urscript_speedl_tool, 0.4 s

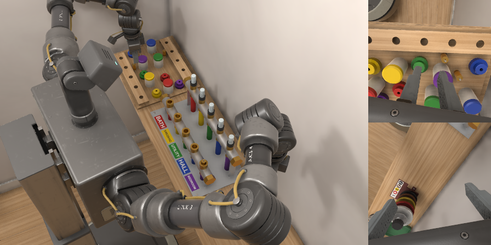R 206 1035 564, 0 100 0, 34 0 94, 110. L -216 1310 1286, 0 100 -1, -23 1 97, 27. Base. Camera 1422, -1 81 59, 100 1 0

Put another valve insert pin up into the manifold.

speedl(in_tool([0.000, 0.000, 0.000, 0.00, 0.00, 0.00]), a=5) # right
rq_move(0) # right
speedl(in_tool([0.016, 0.063, 0.059, 0.00, 0.01, -0.04]), a=5) # left
rq_move(193) # left
set_base([0.000, 0.000, 0.000])
